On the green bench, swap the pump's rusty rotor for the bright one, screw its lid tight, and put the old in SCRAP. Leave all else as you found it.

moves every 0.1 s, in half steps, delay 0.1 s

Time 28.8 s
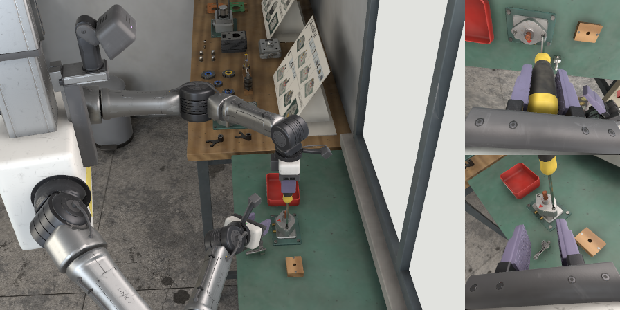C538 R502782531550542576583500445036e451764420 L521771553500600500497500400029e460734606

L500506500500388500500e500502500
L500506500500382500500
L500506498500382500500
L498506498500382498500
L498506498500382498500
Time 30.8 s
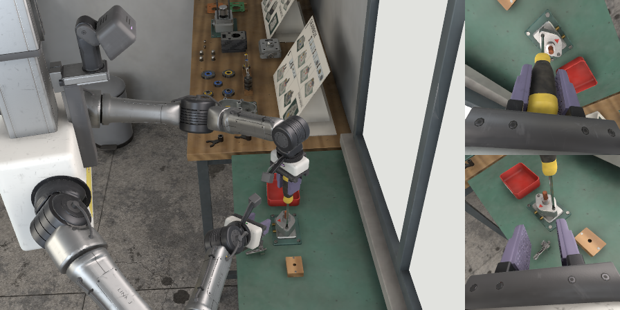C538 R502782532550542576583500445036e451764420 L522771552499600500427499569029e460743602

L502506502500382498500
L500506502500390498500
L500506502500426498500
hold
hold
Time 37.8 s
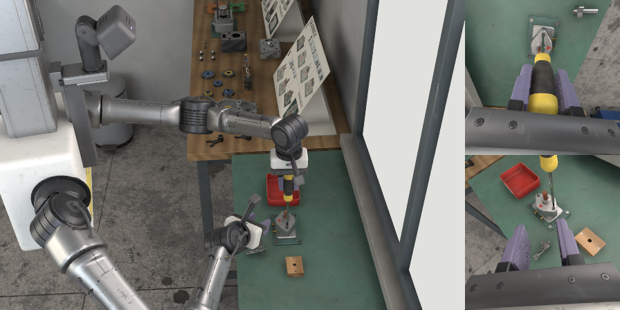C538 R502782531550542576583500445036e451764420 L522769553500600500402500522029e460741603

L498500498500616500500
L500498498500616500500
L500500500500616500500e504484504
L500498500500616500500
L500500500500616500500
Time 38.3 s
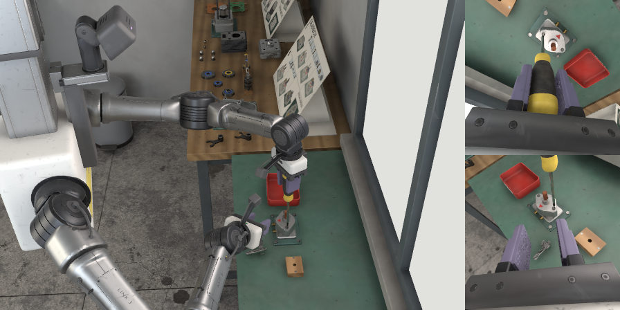C538 R502782531550542576583500445036e451764420 L522769552500600500468500595029e460738604

L500500500500616500500
L500500498502616500500
L500498500500616500500e502486502
L500498500500616500500
L498500502500616498500
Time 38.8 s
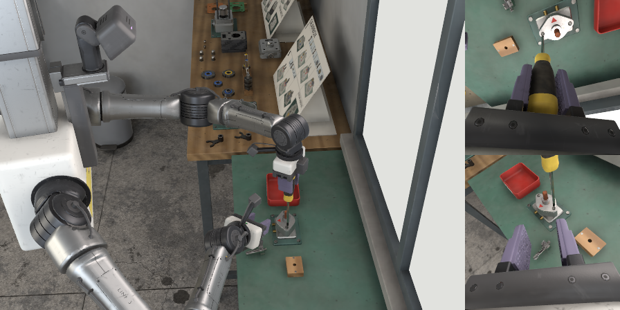C538 R502782531550542576583500445036e451764420 L522769552500600500557500582029e460736604

L496500500500616498500
L498500500500616500500
L500498502500618500500e502486504
L502498502500616500500
L502498502500616500500
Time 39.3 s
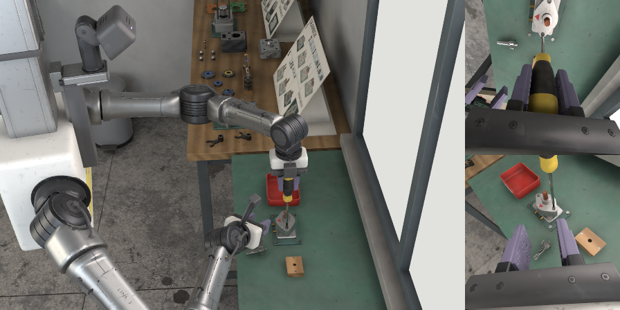C538 R502782531550542576583500445036e451764420 L521769552500600500600500494029e460735606

L502502502500616500500
L498500500500616498500
L500500500500616498500
L502500500500616500500e502488498
L502502502500610500500
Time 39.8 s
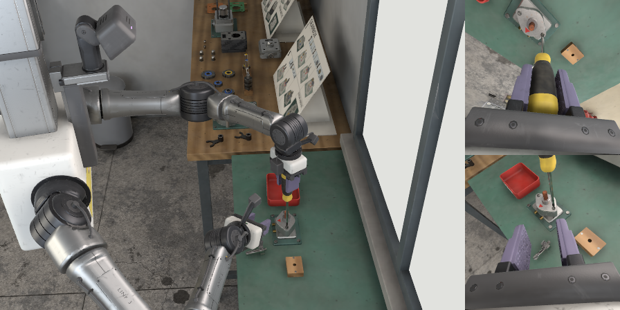C538 R502782531550542576583500445036e451764420 L521769553500600500546500411029e460733607

L502506500500572500500
L500516500500522500500
L500514500500458500500
L500506500500412500500
L498504500500388500500
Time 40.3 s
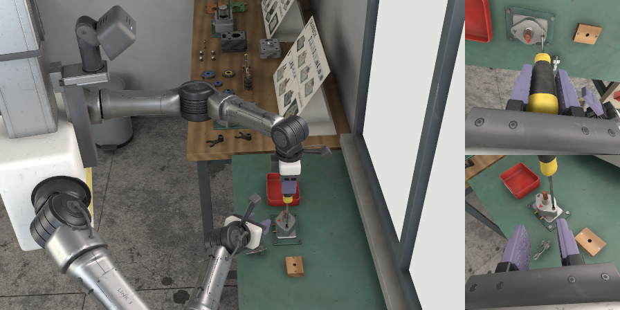C538 R502782531550542576583500445036e451764420 L522771553500600500515500401029e460734606

L498504500500382500500e500504502
L498504498500382500500
L500504498500382500500
L500504498500382500500
L500504496500380500500
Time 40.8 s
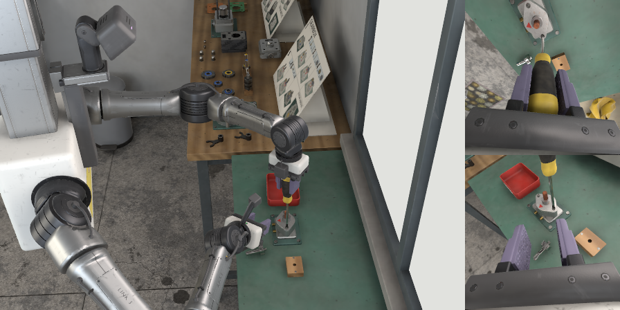C538 R502782532550542576583500445036e451764420 L521771553500600500588500452029e460734606

L500504500498380500500e500506502
L498504498498382498500
L500504500498382498500
L502504496500382500500
L504506496500382500500
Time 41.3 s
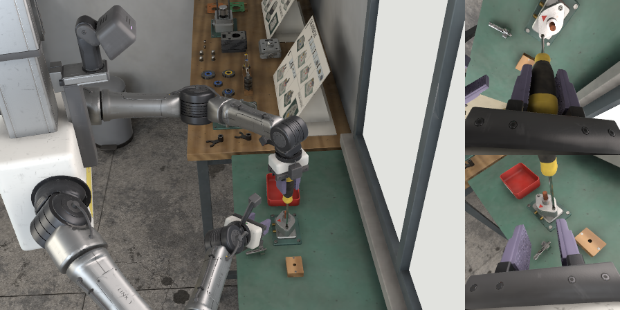C538 R502782532550542576583500445036e451764420 L521771553500600500586500551029e460736606

L502506496500382498500
L502506500498382498500e498512504
L502506502498382498500
L502506502498380498500
L502506500500382498500
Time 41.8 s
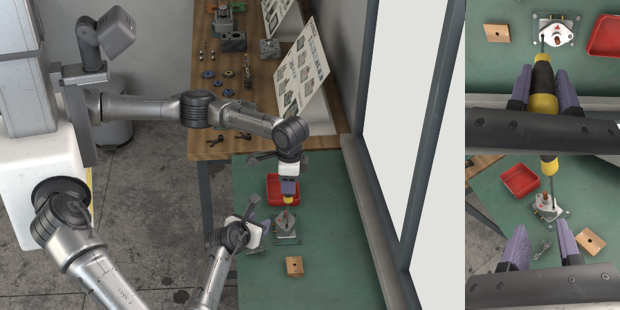C538 R502782532550542576583500445036e451764420 L522771552499600500491500600029e460739604

L502506500500382498500
L502506500500382498500e498510500
L502506500500382498500
L502506502500380498500
L502506502500382498500
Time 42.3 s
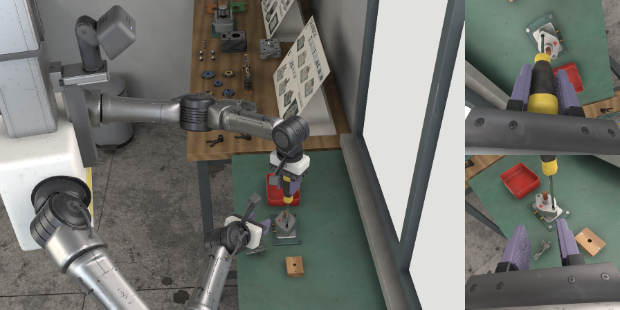C538 R502782531550542576583500445036e451764420 L522771552499600500415499552029e460741603

L500506502500388498500
L500506502500426498500
hold
hold
hold
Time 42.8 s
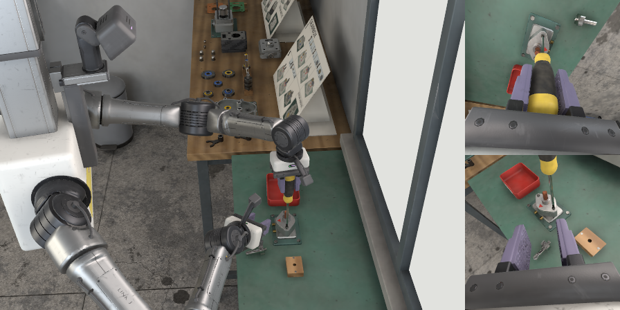C538 R502782531550542576583500445036e451764420 L522771553499600499402499482029e459745602

L500496498502498498500
L500488498502506498500
L500486500500544498500
L502492500500588500500e501482508
L502498500500610500500e501480510
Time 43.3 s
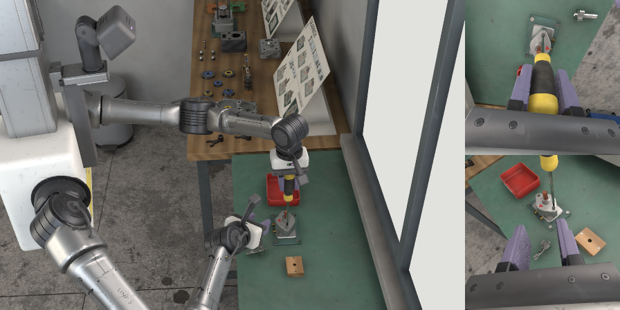C538 R502782531550542576583500445036e451764420 L522769552500600500400500502029e460743602

L500498498500616500500
L498500500500616500500
L500500500500616500500
L500500500500616500500
L500498500500616500500e501484506
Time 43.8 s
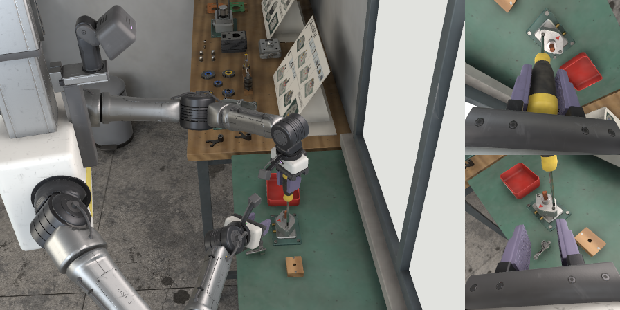C538 R502782531550542576583500445036e451764420 L522769552500600500450500586029e460740603

L500498500500616500500
L500498500500616500500
L500500500500616500500
L500500500500616500500
L500500500500616500500e499486506
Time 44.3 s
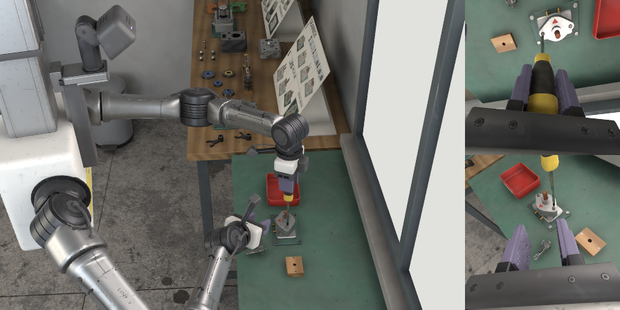C538 R502782531550542576583500445036e451764420 L522769552500600500548500588029e460737604

L496500500500616498500
L498500502500616498500
L500500502500616500500
L502498502500616500500
L502498500500616500500
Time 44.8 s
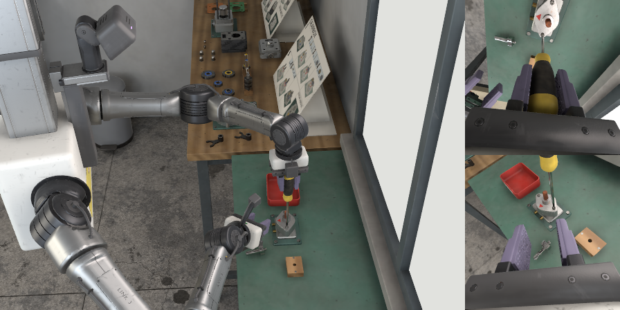C538 R502782531550542576583500445036e451764420 L521769553500600500600500504029e460735606

L502498500500616500500e500486502
L500500500500618500500
L498500502500616498500
L498500502500616498500
L502500500500616500500
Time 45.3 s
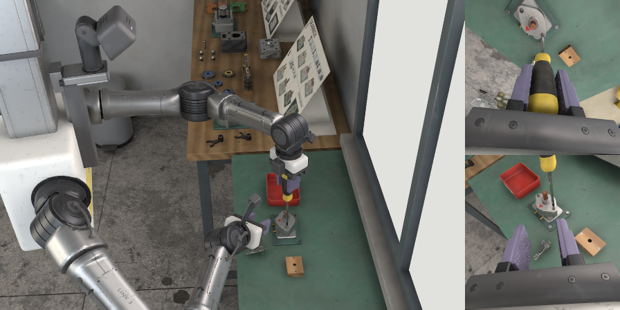C538 R502782531550542576583500445036e451764420 L521769553500600500546500411029e460733607

L502500500500610500500
L502508500500570500500
L498516500500522498500
L500514500500460500500e498502504
L500506500500412500500
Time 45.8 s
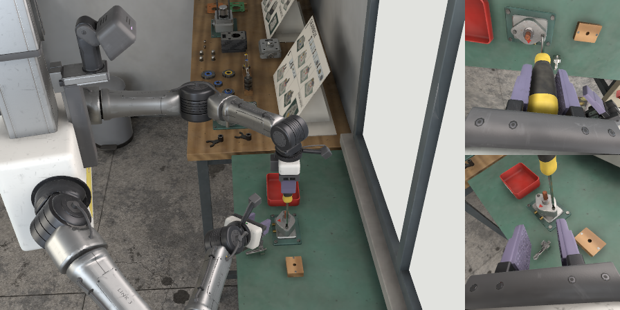C538 R502782531550542576583500445036e451764420 L521771553500600500499500400029e460734607

L500504500500386500500
L498504500500384500500
L500504498500382500500
L500504498500382500500e500506496
L500504498500382500500
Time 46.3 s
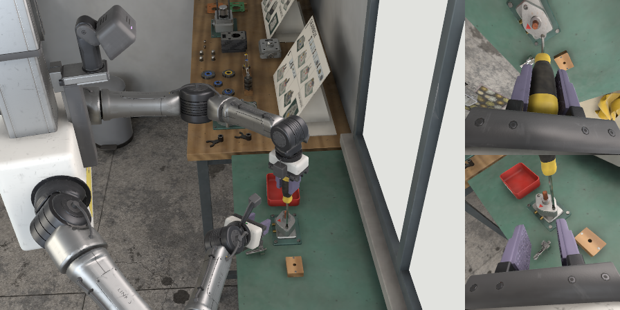C538 R502782532550542576583500445036e451764420 L521771553500600500583500444029e460735606

L500504500498384500500
L500504500498384500500
L502504498500382500500e498506498
L500504498500382500500
L498504496500382498500
